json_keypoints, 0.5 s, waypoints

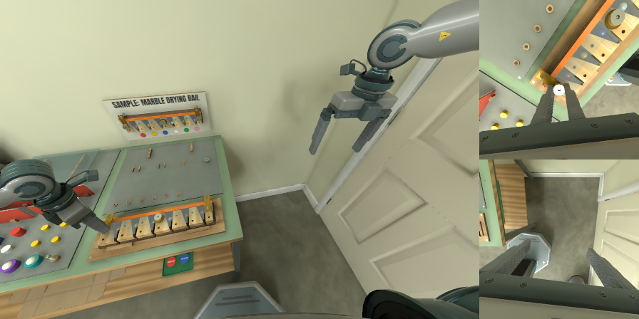R 474 -320 277, 0 0 -100, 0 -100 0, 128. L 377 437 63, 0 1 -100, -59 -81 0, 23. Base. Camera 133 -5 600, 70 -5 -72, -7 -100 0
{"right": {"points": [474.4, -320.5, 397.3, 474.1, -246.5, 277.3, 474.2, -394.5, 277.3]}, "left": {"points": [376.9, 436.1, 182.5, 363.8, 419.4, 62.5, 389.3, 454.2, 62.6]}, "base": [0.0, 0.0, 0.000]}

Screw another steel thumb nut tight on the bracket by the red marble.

{"right": {"points": [475.0, -320.9, 396.9, 474.8, -246.8, 276.9, 474.9, -394.8, 276.9]}, "left": {"points": [377.1, 437.1, 183.7, 381.7, 410.5, 63.8, 371.5, 462.6, 63.6]}, "base": [0.1, -0.1, -0.001]}
